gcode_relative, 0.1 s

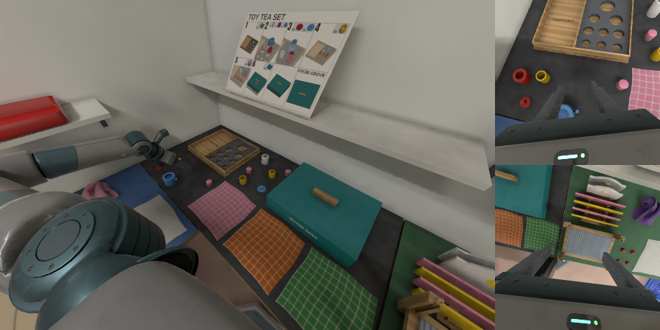R 410 -323 1147, 0 0 -100, 0 -100 0, 128. L 394 675 846, 52 11 -85, 24 -97 2, 66. Base. Head 38 42. Camera 118 52 1395, 58 46 -67, 62 -79 0

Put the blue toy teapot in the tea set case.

T1 G91 G1 X0.3 Y0.2 Z-0.1
T2 G91 G1 X-3.6 Y1.1 Z0.3 A-0.3 B0.7 C3.5 S66.0
